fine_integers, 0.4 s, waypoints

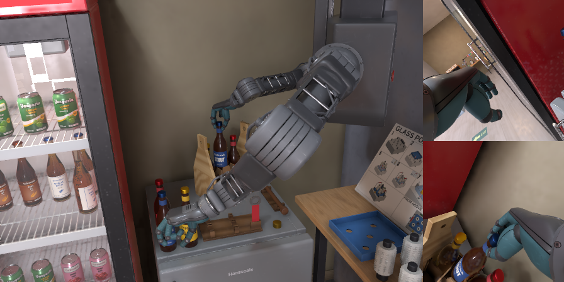R 525 -179 297, 19 -5 -98, 94 -27 20, 17, tips 14 28 125, 24 60 126, 6 61 126, -10 43 56. L 396 441 201, 27 16 -95, -84 -44 -31, 33, tips 15 -23 124, 24 -71 125, 6 -71 126, -10 -40 66. Base. Camera -74 1145 843, 40 -83 -39, -91 -41 -6
52545,-17886,29687,23764,17970,1890,1707,1388,2817,12467,2361,5970,12562,584,6080,12551,-999,4293,5570,39602,44065,20138,-24410,14744,-2154,3325,1469,-2274,12431,2364,-7075,12512,626,-7122,12558,-997,-4044,6605,0,0,0

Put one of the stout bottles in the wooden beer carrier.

52524,-17871,24002,23761,17974,1912,243,1670,5017,11773,2132,4800,12177,567,5421,12280,-997,4276,5579,39639,44044,20152,-24409,14747,-2161,3334,1438,-2210,12435,2366,-7068,12514,622,-7154,12562,-995,-4044,6615,2,3,1
